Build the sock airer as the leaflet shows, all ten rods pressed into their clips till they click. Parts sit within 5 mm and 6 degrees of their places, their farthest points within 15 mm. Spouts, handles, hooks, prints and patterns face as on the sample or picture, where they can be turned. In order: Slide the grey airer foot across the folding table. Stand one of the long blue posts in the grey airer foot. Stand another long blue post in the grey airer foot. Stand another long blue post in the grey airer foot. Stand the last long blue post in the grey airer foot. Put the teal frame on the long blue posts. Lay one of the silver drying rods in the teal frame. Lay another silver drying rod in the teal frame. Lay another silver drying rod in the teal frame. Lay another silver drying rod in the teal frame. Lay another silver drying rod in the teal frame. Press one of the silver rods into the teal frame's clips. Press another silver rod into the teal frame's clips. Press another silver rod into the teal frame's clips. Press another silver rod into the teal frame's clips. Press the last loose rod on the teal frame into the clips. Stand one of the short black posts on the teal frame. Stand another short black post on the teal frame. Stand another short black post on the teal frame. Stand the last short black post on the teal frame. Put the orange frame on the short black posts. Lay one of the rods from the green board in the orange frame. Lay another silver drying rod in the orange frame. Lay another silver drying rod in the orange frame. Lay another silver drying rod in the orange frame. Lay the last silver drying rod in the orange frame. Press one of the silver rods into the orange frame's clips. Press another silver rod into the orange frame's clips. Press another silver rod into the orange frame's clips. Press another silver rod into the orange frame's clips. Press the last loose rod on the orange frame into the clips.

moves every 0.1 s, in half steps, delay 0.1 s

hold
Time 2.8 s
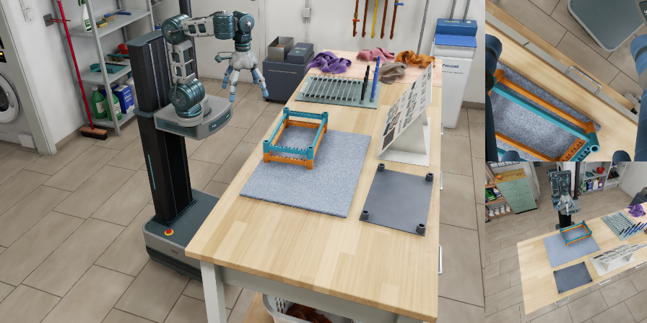C533 R496670638500600500550500587161t500407658i593500658m500593658r407500658e435614653

Ri503500499r497500499
Ri511500495r489500495
Ri518500490r482500490
Ri521500487r479500487
hold
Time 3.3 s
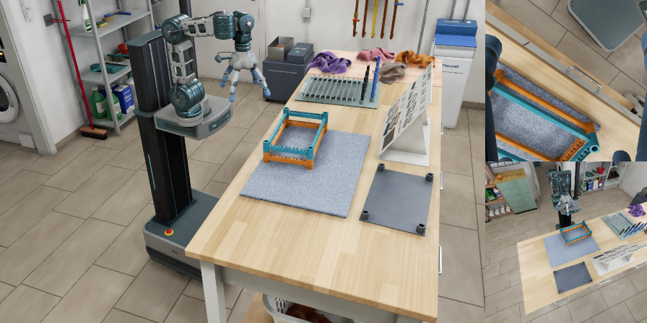C533 R496670638500600500550500587161t500407658i609500649m500593658r391500649e435614653

Ri512500491r488500491
Ri509500493r491500493
Ri507500494r493500494
hold
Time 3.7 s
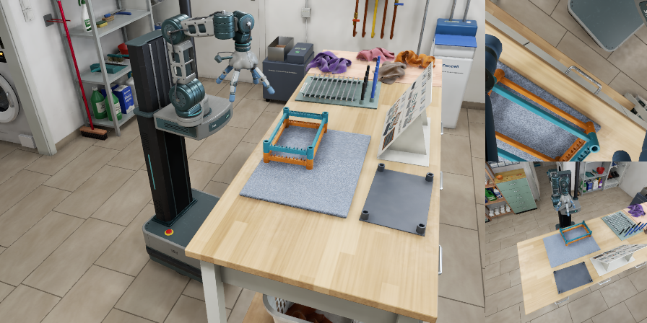C533 R496670638500600500550500587161t500407658i622500640m500593658r378500640e435614653

B500500498
B500500492
B500500484
B500500475
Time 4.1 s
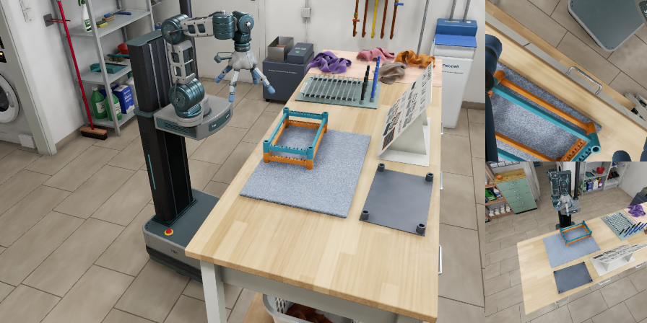C533 R495670636500600500551500586161t500407658i624500638m500593658r376500638e434614652

B500500467
R498500499 B500500460
B500500453
B500500447
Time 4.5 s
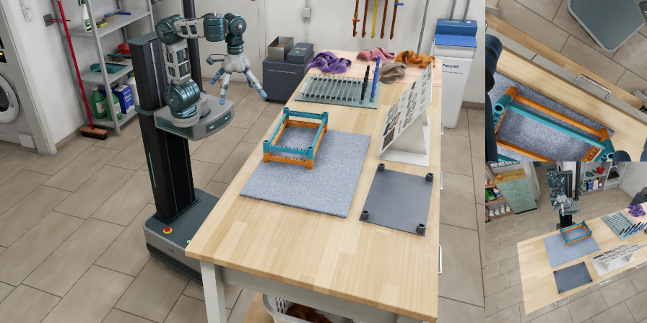C533 R487670628500600500561500579161t500407658i624500638m500593658r376500638e428614651

B500500441
B500500436
B500500431
B500500427
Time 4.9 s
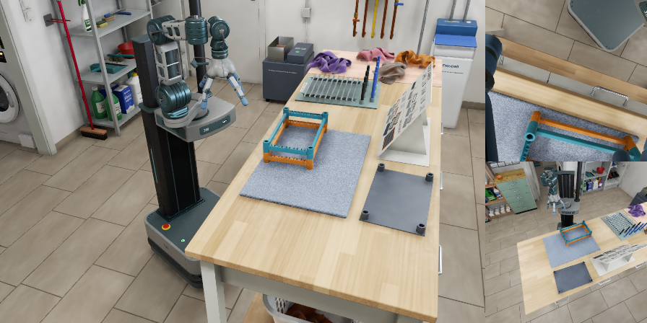C533 R472670617500600500575500566161t500407658i624500638m500593658r376500638e419614651

B500500424
R498500499 B500500421
B500500418
B500500417
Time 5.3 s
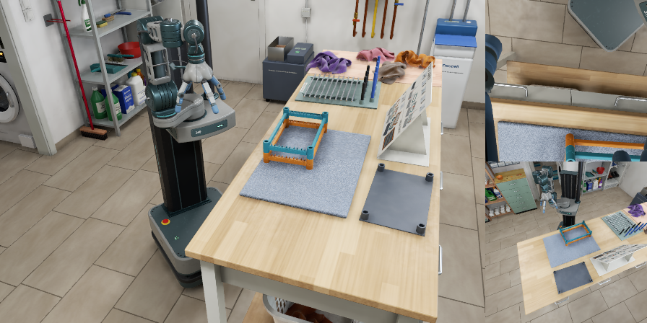C533 R450670608500600500589500546161t500407658i624500638m500593658r376500638e407614654

B500500416
B500500417
B500500418
B500500420
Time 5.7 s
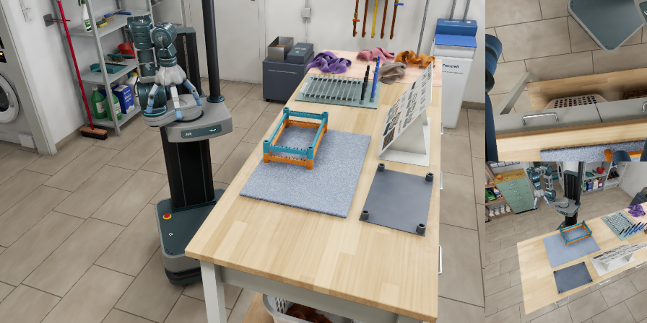C533 R426670604500600500597500523161t500407658i624500638m500593658r376500638e396614659

B500500423
B500500426
B500500430
B500500435
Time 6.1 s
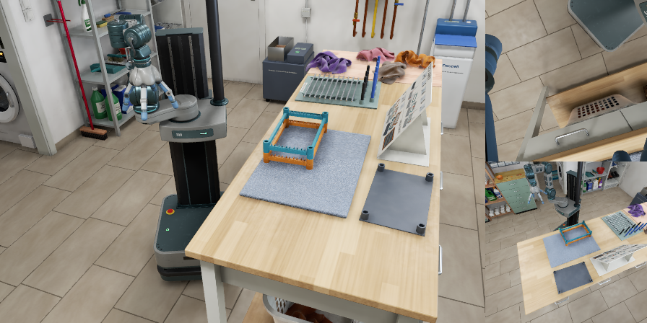C533 R404670606500600500600500500161t500407658i624500638m500593658r376500638e387614667

B500500441
B500500448
R503500499 B500500454
B500500461
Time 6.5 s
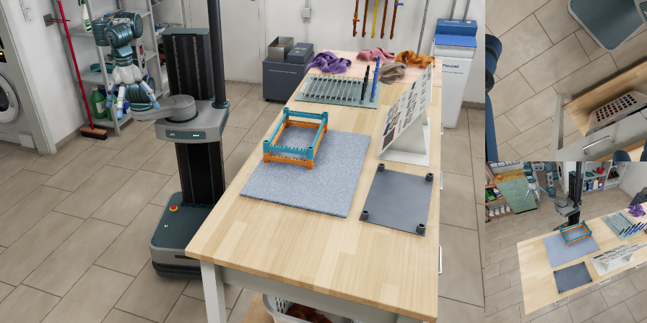C533 R389670610500600500599500484161t500407658i624500638m500593658r376500638e382614673

B500500468
B500500475
B500500483
B500500491
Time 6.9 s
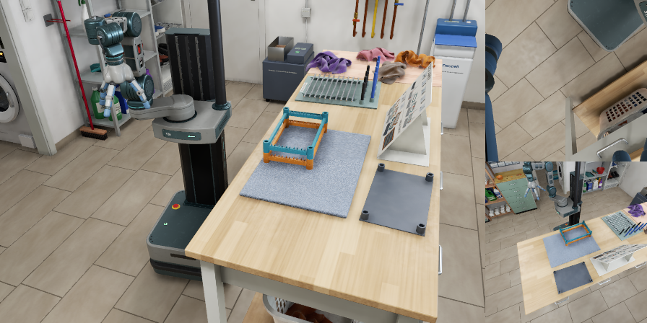C533 R382670613500600500597500476161t500407658i624500638m500593658r376500638e380614676

B502500498
B507500501
R501500498 B515500501
B523500501
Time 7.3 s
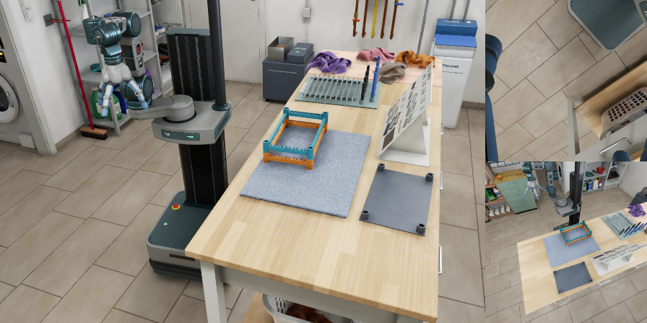C533 R381670611500600500597500475161t500407658i624500638m500593658r376500638e379614673

B530500500
B537500500
B544500500
B550500500
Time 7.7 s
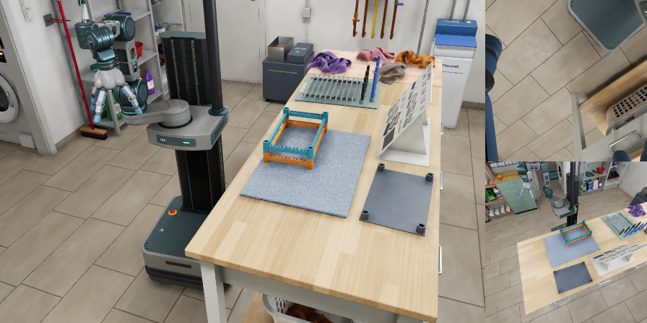C533 R377670595500600500597500475161t500407658i624500638m500593658r376500638e375614658

B555500500
B560500500
B564500500
B567500500
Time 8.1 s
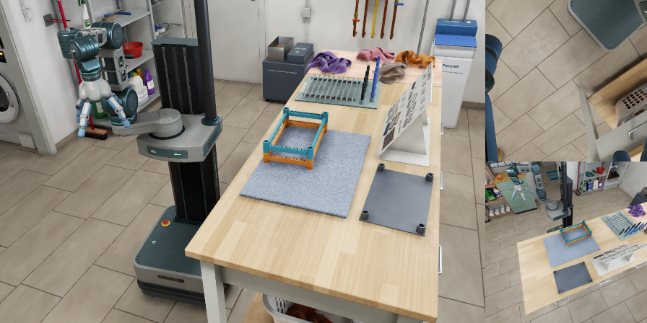C533 R371670570500600500597500475161t500407658i624500638m500593658r376500638e369614633

B569500500
B570500500
B571500500
B571500500
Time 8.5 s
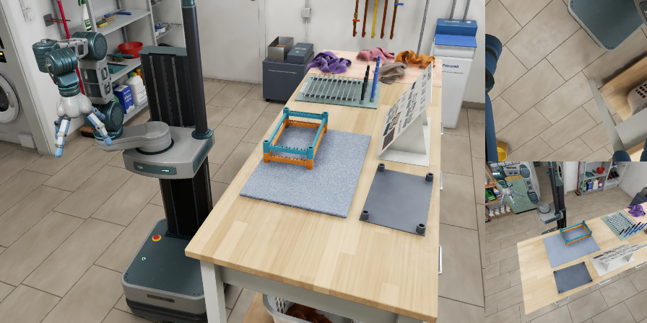C533 R363670540500600500597500475161t500407658i624500638m500593658r376500638e362614603

B569500500
B566500500
B563500500
B560500500
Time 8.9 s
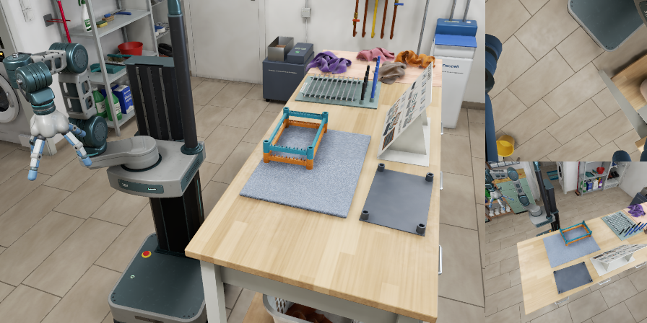C533 R356670512500600500597500475161t500407658i624500638m500593658r376500638e354614575

B555500500
B550500500
B544500500
B537500500
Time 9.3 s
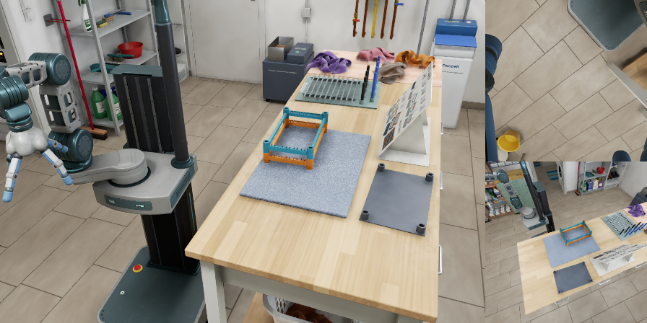C533 R351670490500600500597500475161t500407658i624500638m500593658r376500638e349614553

B530500500
B523500500
B515500500
B507500500
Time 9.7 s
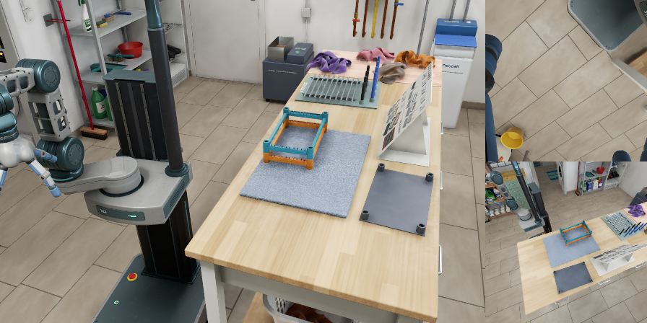C533 R348670479500600500597500475161t500407658i624500638m500593658r376500638e346614543

hold
hold
hold
hold
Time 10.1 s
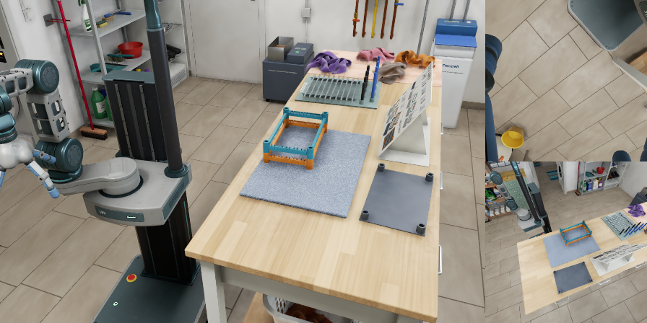C533 R348670479500600500597500475161t500407658i624500638m500593658r376500638e346614542

B501500500
B505500500
B513500500
B522500500
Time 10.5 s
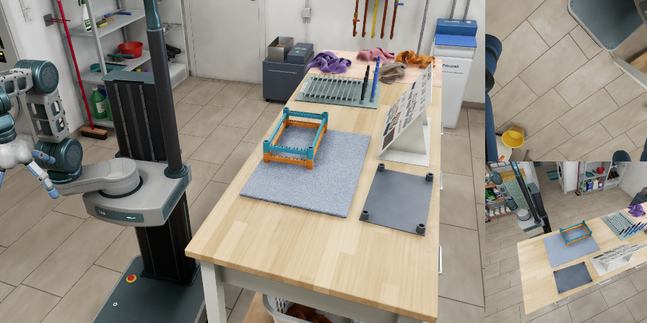C533 R347670477500600500597500475161t500407658i624500638m500593658r376500638e346614540

B530500501
B537500501
B544500501
B551500501
